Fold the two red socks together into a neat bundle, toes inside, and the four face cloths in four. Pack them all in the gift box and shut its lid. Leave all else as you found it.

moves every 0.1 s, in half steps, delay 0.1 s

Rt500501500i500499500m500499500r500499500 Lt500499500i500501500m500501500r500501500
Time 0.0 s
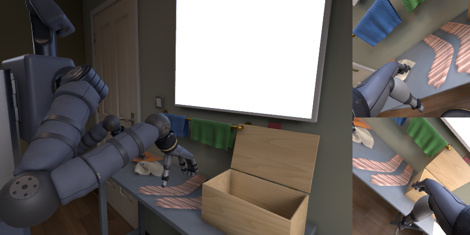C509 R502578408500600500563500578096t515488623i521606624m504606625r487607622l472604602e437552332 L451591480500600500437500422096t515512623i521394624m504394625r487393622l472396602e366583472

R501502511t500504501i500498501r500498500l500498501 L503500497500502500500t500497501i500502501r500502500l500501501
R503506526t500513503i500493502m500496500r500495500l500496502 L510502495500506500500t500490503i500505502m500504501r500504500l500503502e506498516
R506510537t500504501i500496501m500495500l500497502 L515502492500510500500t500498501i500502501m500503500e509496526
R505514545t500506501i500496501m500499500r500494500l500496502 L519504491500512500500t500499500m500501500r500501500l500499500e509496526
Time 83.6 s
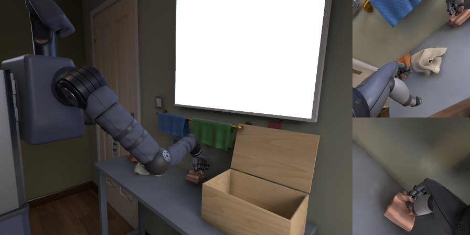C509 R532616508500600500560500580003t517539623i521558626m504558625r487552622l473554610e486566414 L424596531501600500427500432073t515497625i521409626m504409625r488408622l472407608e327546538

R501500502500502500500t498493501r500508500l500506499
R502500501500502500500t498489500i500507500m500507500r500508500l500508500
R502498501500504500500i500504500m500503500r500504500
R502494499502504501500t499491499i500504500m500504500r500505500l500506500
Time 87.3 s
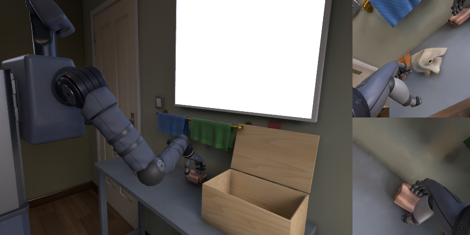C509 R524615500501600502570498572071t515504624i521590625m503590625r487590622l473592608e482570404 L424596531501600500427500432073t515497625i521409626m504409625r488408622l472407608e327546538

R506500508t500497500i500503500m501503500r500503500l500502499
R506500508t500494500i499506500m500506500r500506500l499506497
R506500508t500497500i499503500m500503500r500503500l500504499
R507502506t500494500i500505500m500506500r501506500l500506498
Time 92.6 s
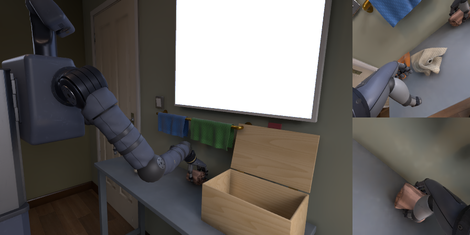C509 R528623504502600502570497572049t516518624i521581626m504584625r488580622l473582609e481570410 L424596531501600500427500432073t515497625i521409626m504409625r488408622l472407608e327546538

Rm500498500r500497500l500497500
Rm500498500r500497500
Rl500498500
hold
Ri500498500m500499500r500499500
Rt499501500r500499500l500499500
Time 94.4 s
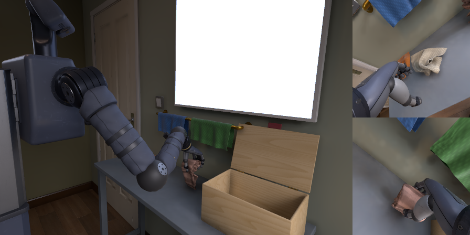C509 R520601488502600502570497571043t515519624i521577626m504578625r488572622l472574609e484569393 L424596531501600500427500432073t515497625i521409626m504409625r488408622l472407608e327546538

R505450449
R510448445
R516448438499500504500i500499500m500499500
R521448435t500501500
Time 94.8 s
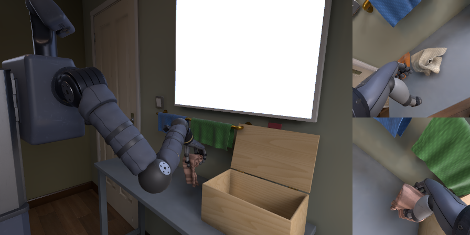C509 R522590476502600502570498571043t515519624i521576626m504578625r488571622l472574609e487564383 L424596531501600500427500432073t515497625i521409626m504409625r488408622l472407608e327546538

R527452435498500501500l500499500
R533458437
R539468439t500501500i500499500r500499500
R545478440
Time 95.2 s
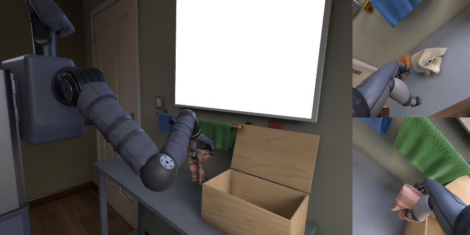C509 R528580461501600501570499571042t515519624i521576626m504577625r488571622l472573609e490556370 L424596531501600500427500432073t515497625i521409626m504409625r488408622l472407608e327546538

R550484442m500499500
R553486441t500501500l500499500
R554488437
R554488437t500502500r500499500
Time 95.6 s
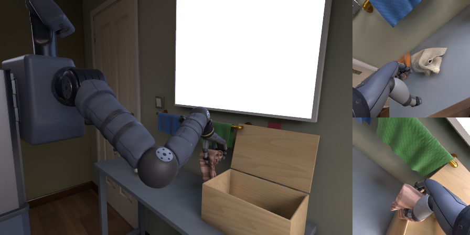C509 R539576448501600501570499572040t515520624i521575626m504576625r488570622l472572609e491548360 L424596531501600500427500432073t515497625i521409626m504409625r488408622l472407608e327546538

R556490437i500499500
R556494437m500499500
R555498439l501499500
R554500443i500499500r500499500
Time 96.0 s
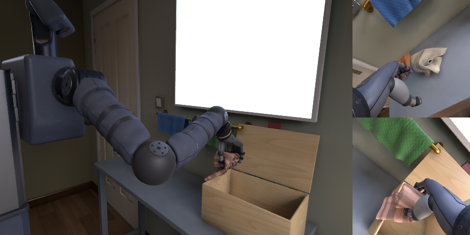C509 R552575434500600501570499572039t515521625i521574626m504576625r488570622l472572609e490543353 L424596531501600500427500432073t515497625i521409626m504409625r488408622l472407608e327546538

R554500445t500501500m500499500
R555502447l500499500
R554504451498500499500t500502500
R553504453498500501500i500499500m500499500r500499500
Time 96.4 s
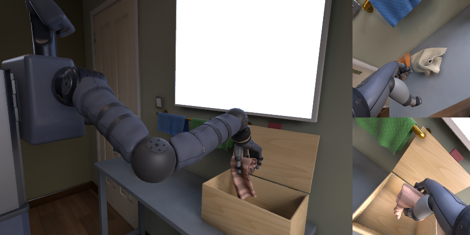C509 R564575422500600500570499572037t515522625i521573626m504575625r488569622l473571609e490540351 L424596531501600500427500432073t515497625i521409626m504409625r488408622l472407608e327546538

R550506456l500499500
R547508462m500499500
R541508466498500499500t500501500i500499500m500499500r500499500l500499500
R538508470
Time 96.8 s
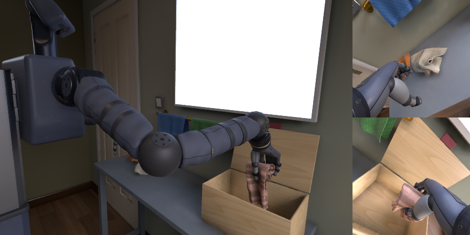C509 R575577413499600499570501572036t515523625i521573626m504574625r488568622l472570609e493538353 L424596531501600500427500432073t515497625i521409626m504409625r488408622l472407608e327546538

R532516476t500502500i500499500m500499500l500499500
R529524479498500501500i500499500r500499500
R524530482m500499500l500499500
R519530485i500498500m500499500r500499500l500499500
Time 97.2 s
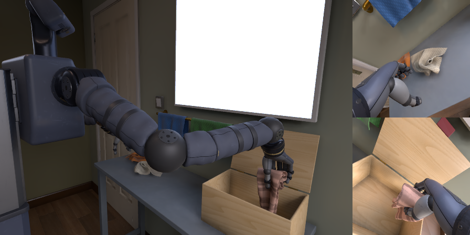C509 R583582407498600498570503572033t516524625i521572626m504573625r488567622l472569609e496537357 L424596531501600500427500432073t515497625i521409626m504409625r488408622l472407608e327546538

R511522491t499501500r500499500
Rt499502500m500499500l500499500
Rm500499500r500499500l500499500
Ri500499500m500498500r500499500l500498500
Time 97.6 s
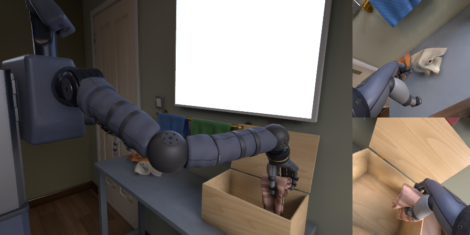C509 R584585406498600498570503572032t515525625i521570626m504572625r488566622l472568609e497538359 L424596531501600500427500432073t515497625i521409626m504409625r488408622l472407608e327546538

R500498500499500502500t500502500r500498500
Ri500498500
Rm500499500l500499500
Rt500502500m500498500r500499500l500499500
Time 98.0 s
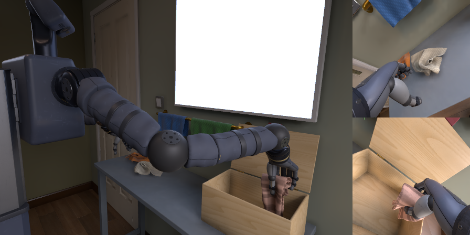C509 R584585406498600498569503572029t515526625i521569626m504571626r488564622l472567609e497538359 L424596531501600500427500432073t515497625i521409626m504409625r488408622l472407608e327546538

Rt500502499i500498499r500499500l500498500
hold
Rt500502500r500499500
Rt500502500i500499500
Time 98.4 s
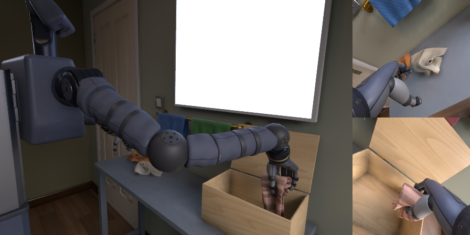C509 R584585406498600498570503572026t515527624i521567625m504569626r488563622l472565609e497538359 L424596531501600500427500432073t515497625i521409626m504409625r488408622l472407608e327546538

Rm500499500
hold
hold
Rr500499500
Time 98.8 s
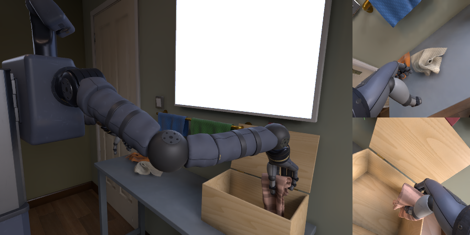C509 R584585406498600498570503572025t515528625i521567625m504569626r488563622l472565609e497538359 L424596531501600500427500432073t515497625i521409626m504409625r488408622l472407608e327546538

hold
hold
hold
hold
